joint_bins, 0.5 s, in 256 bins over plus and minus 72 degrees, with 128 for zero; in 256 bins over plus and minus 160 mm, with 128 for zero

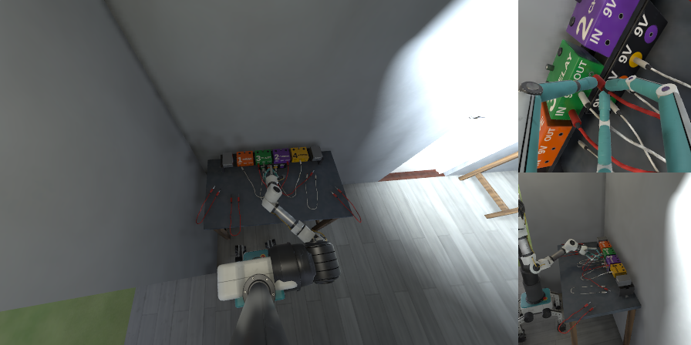R joints 5 23 -37 104 -29 -56 -118, 632 -182 101, 85 -11 -51, -51 7 -86, 10, tips 0 -18 199, 8 3 197, -7 4 197. Torso joints 481. Base. Camera 38 -16 1187, 47 -7 -88, -15 -99 0

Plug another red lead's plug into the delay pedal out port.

131 126 129 124 128 131 127 0 128 128 128 128 128 128 127 128 128 129 128 128 128
